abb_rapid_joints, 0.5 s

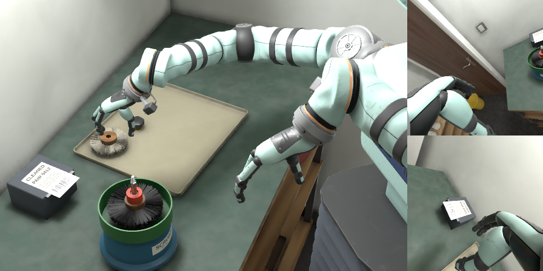R joints 46 62 -29 95 73 -98 84, 564 -377 185, 0 0 -100, 92 -40 1, 56, tips 13 5 104, 17 73 106, 3 74 105. L joints 127 73 -82 119 127 -100 106, 407 136 445, 0 0 -100, -100 0 0, 81, tips 13 10 103, 18 -89 104, 3 -90 105. Torso joints 312. Base. Camera 721 784 1147, -23 -73 -64, -95 30 0
T_ROB_R: MoveAbsJ [45.7,62.2,-29.4,95.1,73.1,-97.8,83.9], vmax, fine, tool0;
T_ROB_R: g_MoveTo 56.1;
T_ROB_R: Set_thumb [13.0,4.9,104.5];
T_ROB_R: Set_index [17.4,73.5,105.6];
T_ROB_R: Set_middle [2.9,73.8,105.2];
T_ROB_L: MoveAbsJ [127.4,72.6,-81.8,119.4,126.7,-100.5,106.1], vmax, fine, tool0;
T_ROB_L: g_MoveTo 80.6;
T_ROB_L: Set_thumb [12.7,10.3,103.3];
T_ROB_L: Set_index [17.8,-89.0,104.3];
T_ROB_L: Set_middle [3.5,-89.5,105.2];
Set_torso [312.1];
Set_base [0.0,0.0,0.0];

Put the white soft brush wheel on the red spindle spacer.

T_ROB_R: MoveAbsJ [39.5,65.4,-26.1,81.1,68.7,-84.1,72.6], vmax, fine, tool0;
T_ROB_R: g_MoveTo 56.4;
T_ROB_R: Set_thumb [13.3,5.0,104.3];
T_ROB_R: Set_index [17.4,73.4,105.6];
T_ROB_R: Set_middle [3.0,73.9,105.1];
T_ROB_L: MoveAbsJ [127.3,72.6,-81.8,119.3,126.7,-100.5,106.1], vmax, fine, tool0;
Set_base [0.1,0.0,0.0];
